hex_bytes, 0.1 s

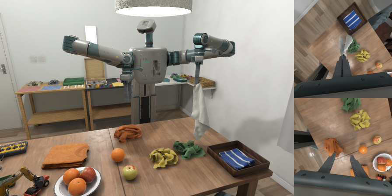R -122 376 1119, 0 100 1, -22 0 -98, 60. L 318 264 1129, -1 100 1, -22 1 -97, 2. Base. Camera 712, 0 32 95, 100 0 0

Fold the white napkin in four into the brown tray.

7FB7F37FA8008008008787FA7F27F9800800800FFF6AD8097FF
